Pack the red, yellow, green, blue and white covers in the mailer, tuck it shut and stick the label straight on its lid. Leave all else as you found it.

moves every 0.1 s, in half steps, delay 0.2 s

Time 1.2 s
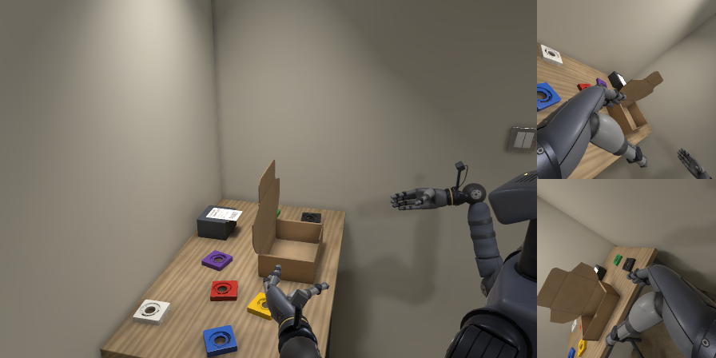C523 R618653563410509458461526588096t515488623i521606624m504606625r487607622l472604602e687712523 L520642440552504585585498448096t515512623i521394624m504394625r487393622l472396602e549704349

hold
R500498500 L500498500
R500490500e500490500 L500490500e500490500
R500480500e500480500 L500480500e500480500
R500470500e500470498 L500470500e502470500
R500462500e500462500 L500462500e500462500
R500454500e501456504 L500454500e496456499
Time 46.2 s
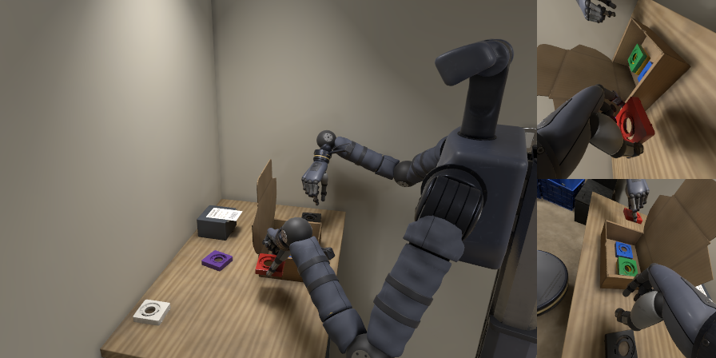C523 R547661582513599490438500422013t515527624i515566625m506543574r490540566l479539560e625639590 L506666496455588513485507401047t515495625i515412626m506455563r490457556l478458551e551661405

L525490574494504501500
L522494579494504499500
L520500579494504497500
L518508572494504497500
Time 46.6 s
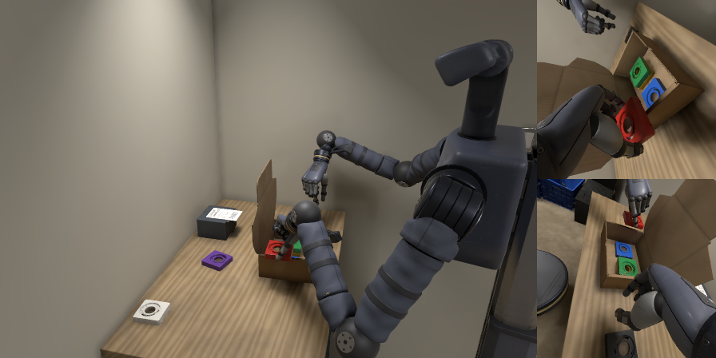C523 R547661582513599490438500422013t515527624i515566625m506543574r490540566l479539560e625639590 L512664511455589511482503402047t515495625i515412626m506455563r490457556l478458551e547662422

L513514551
L511514528500502498500
L508508512
hold
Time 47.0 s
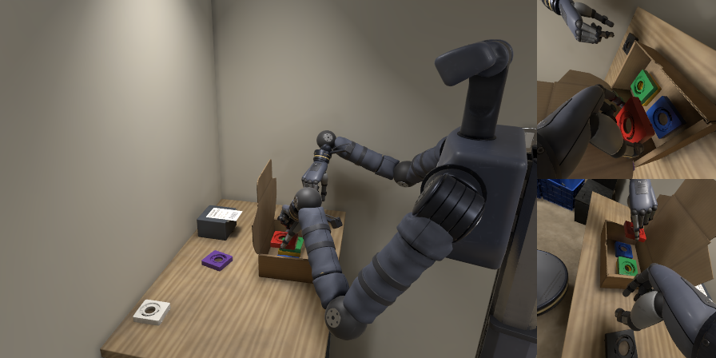C523 R547661582513599490438500422013t515527624i515566625m506543574r490540566l479539560e625639590 L516666525456590508480499402047t515495625i515412626m506455563r490457556l478458551e546662432

L500502500
hold
L500502500
L500512498
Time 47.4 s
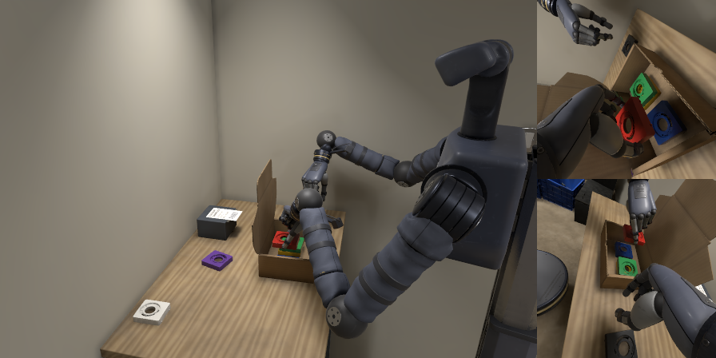C523 R547661582513599490438500422013t515527624i515566625m506543574r490540566l479539560e625639590 L516667526457590509480500402047t515495625i515412626m506455563r490457556l478458551e546662432

L500528498
L500548500e523512488
L500562500e527516485
L500556500
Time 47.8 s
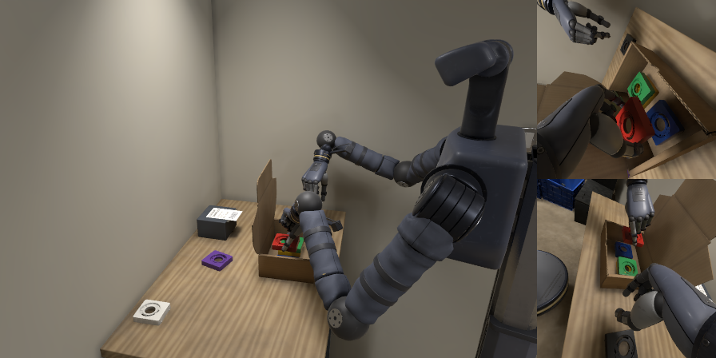C523 R547661582513599490438500422013t515527624i515566625m506543574r490540566l479539560e625639590 L516671525457590509480500402047t515495625i515412626m506455563r490457556l478458551e549663431

L500542498
L500532498
L500524500t501485500i501515500
L500514500t500495500i500505500
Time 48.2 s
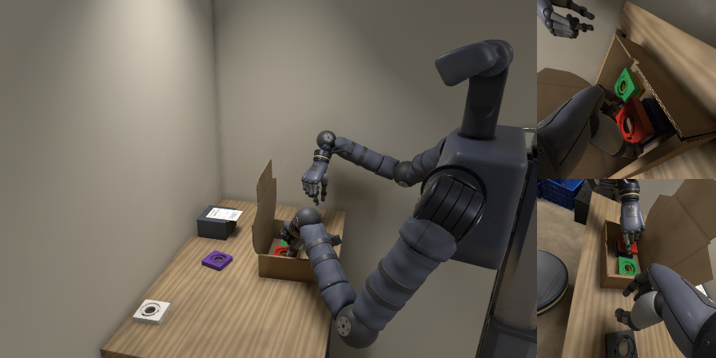C523 R547661582513599490438500422013t515527624i515566625m506543574r490540566l479539560e625639590 L516682525457590509480500402047t515495625i515412626m506455563r490457556l478458551e552666428

Lt500501500i500499500
Lt500502500i500498500
Lt500503500i500497500
Lt500503500
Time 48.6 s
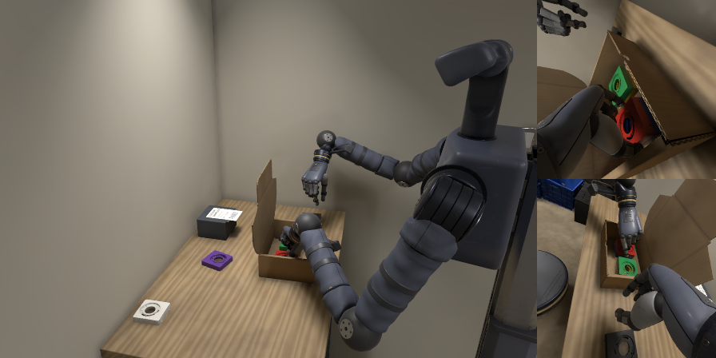C523 R547661582513599490438500422013t515527624i515566625m506543574r490540566l479539560e625639590 L516685525457590509480500402051t515498625i515409626m506455563r490457556l478458551e553666427

Li500497500m500501502r500501501l500501501
Lt500502500i500497500m500501505r500501502l500502504
Lm500502507r500502506l500501503
Lt500501500i500498500m500501507r500501504l501502503
Lm500500506r500501507l501501504
Ll501500504
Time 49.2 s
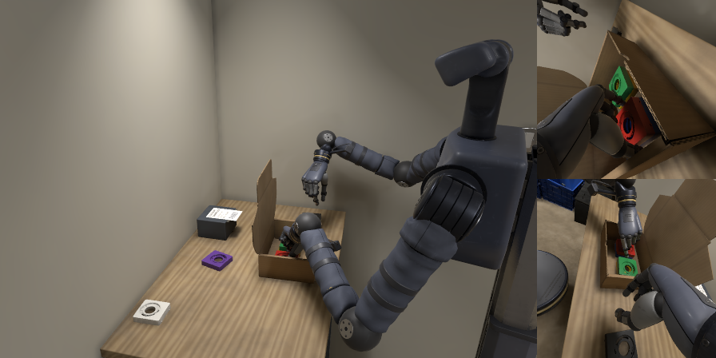C523 R547661582513599490438500422013t515527624i515566625m506543574r490540566l479539560e625639590 L516685525457590509480500402055t515501625i515405626m506457569r490459560l478460555e553666427

Lr500501503
L500498500r500500501l500500502
L502490500r500500501
L502482502
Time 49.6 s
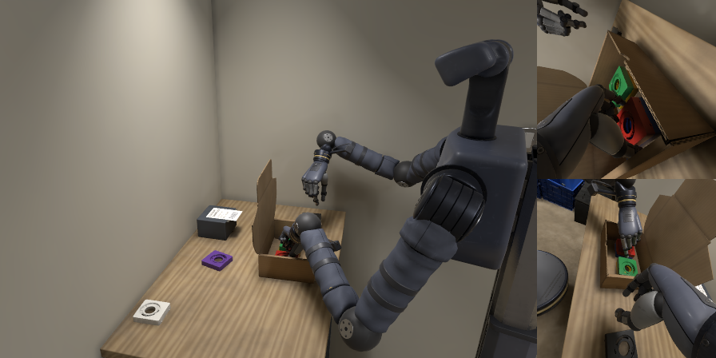C523 R547661582513599490438500422013t515527624i515566625m506543574r490540566l479539560e625639590 L516684525457590509480500402056t515502625i515404626m506457574r490460565l479461559e553666427

L503472505
L503462505t500503500i500497500
L505454505
L504450501
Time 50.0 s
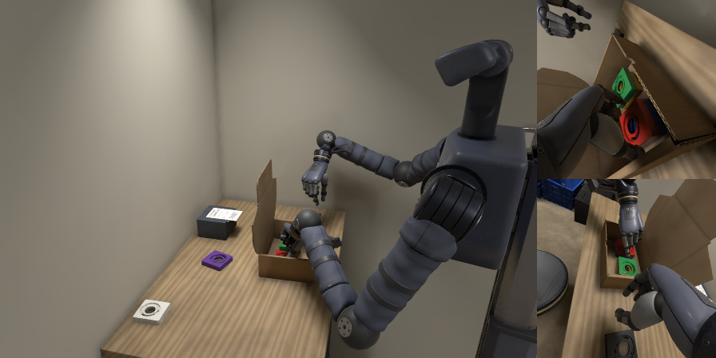C523 R547661582513599490438500422013t515527624i515566625m506543574r490540566l479539560e625639590 L517680526457590509480500402057t515502625i515404626m506457574r490460566l478461560e551665429

L500452488499500504500t500501500
L495460473501502508500
L487470459503504509500
L481480448502506511500
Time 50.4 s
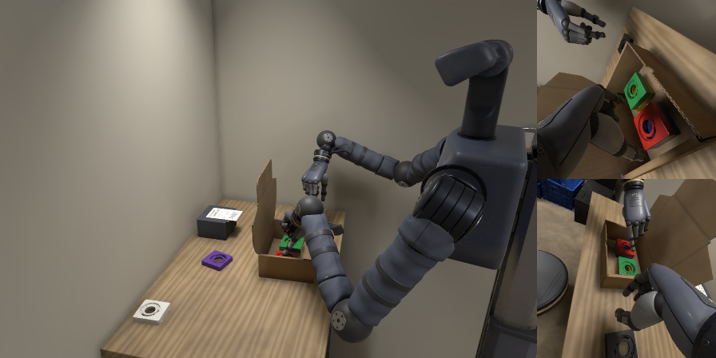C523 R547661582513599490438500422013t515527624i515566625m506543574r490540566l479539560e625639590 L517670525455589509480500402061t515505625i515401626m506457574r490460566l478461560e548663429

L476488441502506513500e498496441
L473494436502506513500e504494434
L467498433504504511500
L460502428504504513500
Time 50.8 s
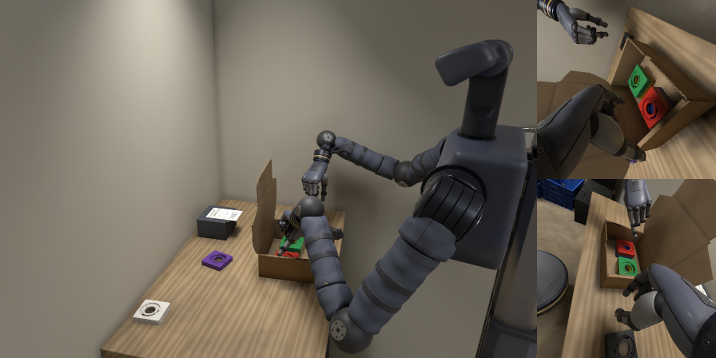C523 R547661582513599490438500422013t515527624i515566625m506543574r490540566l479539560e625639590 L513665513448585513475500403061t515505625i515401626m506457574r490460566l478461560e547662417

L451508422504506513500
L445510423504506511500
L436516426504502511500e508472422
L429518430502500511500e508472434
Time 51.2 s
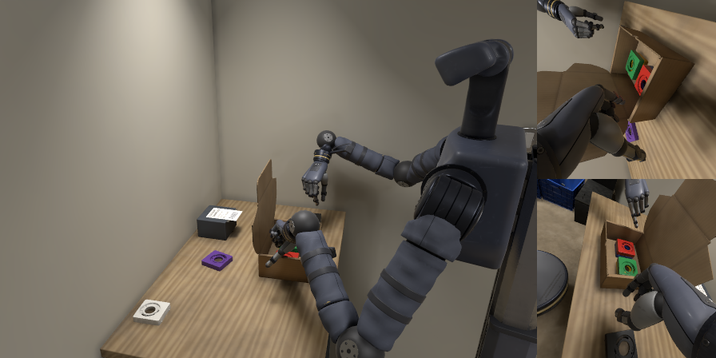C523 R547661582513599490438500422013t515527624i515566625m506543574r490540566l479539560e625639590 L503666498441579518472500404061t515505625i515401626m506457574r490460566l478461560e548657397

L424520438503500509500e501470449
L418520445503500509500e495470462
L413520452503498507500e488476477
L408518457503496507500e481482493
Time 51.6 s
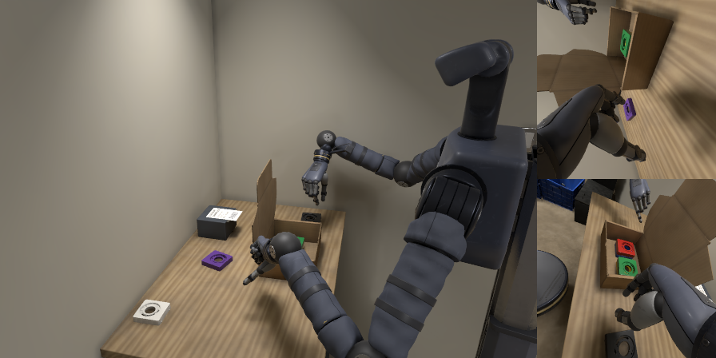C523 R547661582513599490438500422013t515527624i515566625m506543574r490540566l479539560e625639590 L487670483436574520471501404061t515505625i515401626m506457574r490460566l478461560e548650385

L407516465501496506500e477488506
L406516471501494506500
L405516475501494504500
L404516479501494504500
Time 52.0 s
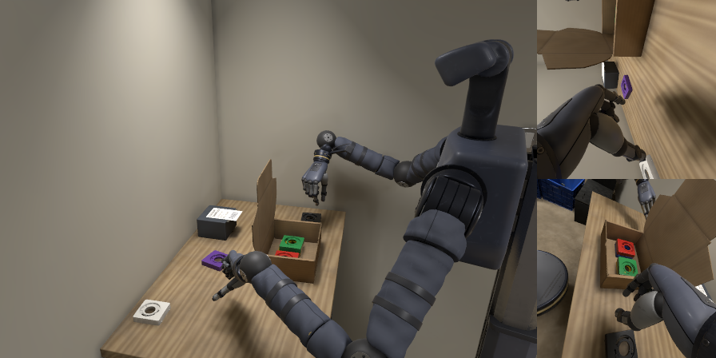C523 R547661582513599490438500422013t515527624i515566625m506543574r490540566l479539560e625639590 L467673474432571519473501404061t515505625i515401626m506457574r490460566l478461560e543647386

L404516483501494506500
L405520487501494506500
L412526490499494506500
L426532495499496506500
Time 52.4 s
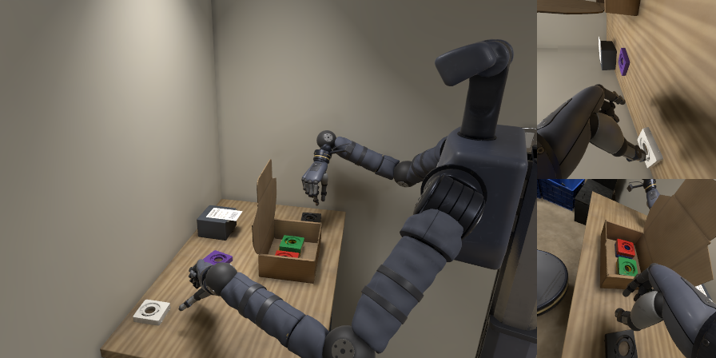C523 R547661582513599490438500422013t515527624i515566625m506543574r490540566l479539560e625639590 L446677470429568517477501403061t515505625i515401626m506457574r490460566l478461560e536646395

L447530499
L469524501
L488512500500498502500
hold
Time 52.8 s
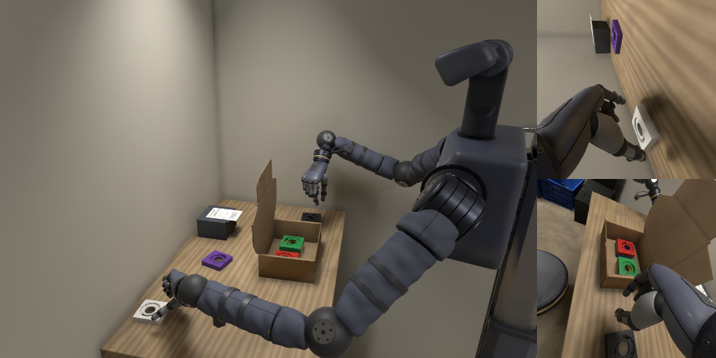C523 R547661582513599490438500422013t515527624i515566625m506543574r490540566l479539560e625639590 L431683469427566516479500402061t515505625i515401626m506457574r490460566l478461560e530645405

hold
hold
hold
L494506501
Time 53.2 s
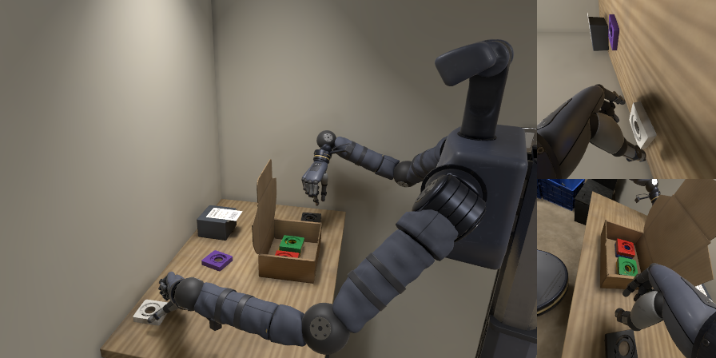C523 R547661582513599490438500422013t515527624i515566625m506543574r490540566l479539560e625639590 L431684469426566515480500402061t515505625i515401626m506457574r490460566l478461560e530645406

L485512503
L479518504
L477522506500498500500
L479518504
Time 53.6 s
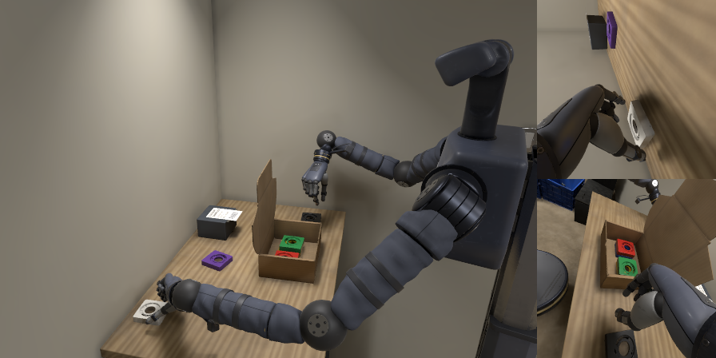C523 R547661582513599490438500422013t515527624i515566625m506543574r490540566l479539560e625639590 L428687469426566515480500402061t515505625i515401626m506457574r490460566l478461560e528645409

L485514503
L492506501
L498502502
hold
